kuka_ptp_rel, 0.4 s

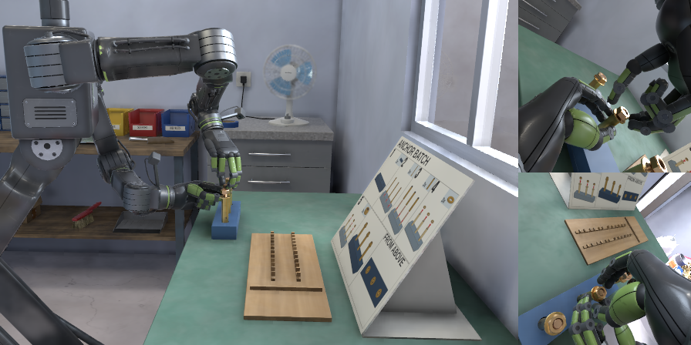R joints 96 4 -116 97 -96 100 -17, 418 -55 116, -2 -1 -100, 32 -95 1, 30, tips 15 24 125, 23 69 125, 7 70 125, -10 40 66, -21 39 59. L joints 16 5 -80 92 113 90 -5, 412 -53 79, 89 -44 -14, -44 -90 0, 11, tips 15 -32 125, 23 -59 125, 6 -58 125, -10 -43 56, -22 -42 51. Torso joints 436. Base. Camera 186 -1312 441, 24 94 -23, 97 -24 2

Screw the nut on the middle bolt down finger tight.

R: PTP_REL {A1 1.57, A2 10.56, A3 -3.14, A4 17.98, A5 -26.04, A6 -13.40, A7 -28.94}
R: GRIP(29.8)
L: PTP_REL {A1 -0.08, A2 -0.06, A3 -0.06, A4 -0.70, A5 -0.08, A6 -0.19, A7 0.63}
L: GRIP(0.2)
L: SET_thumb({thumb_x 1.0, thumb_y -0.3, thumb_z 0.6})
L: SET_index({index_x 0.3, index_y 1.5, index_z -0.4})
SET_torso({t1 3.4})
